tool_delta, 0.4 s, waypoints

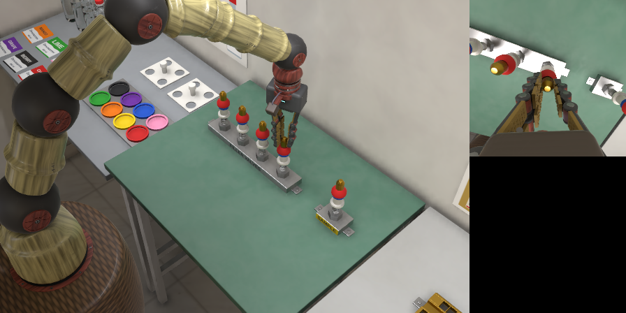R 104 1040 1048, 0 100 0, 89 0 -45, 19. Base. Camera 1203, -2 73 69, 100 3 0

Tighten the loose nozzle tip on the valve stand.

R501499501501500605481
